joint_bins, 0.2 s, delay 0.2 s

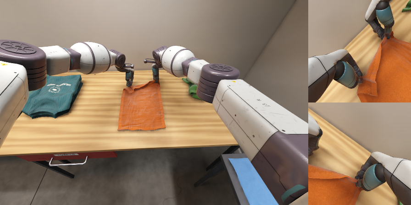R joints 91 5 -89 32 71 -56 27, 952 -14 864, -24 -2 -97, 97 9 -24, 0, tips 21 47 154, 31 63 155, 5 61 153. L joints 102 25 -117 56 96 -42 20, 901 185 864, -24 5 -97, -94 24 25, 0, tips 19 -50 153, 25 -70 154, 5 -54 151. Torso joints 526. Base. Head 0 49. Camera 159 0 1498, 66 0 -75, 0 -100 0

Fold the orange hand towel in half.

128 133 125 138 121 132 140 1 125 97 139 129 156 137 127 145 132 131 129 122 134 120 136 144 0 125 158 139 128 107 134 127 108 133 128 128 128 128 128 128
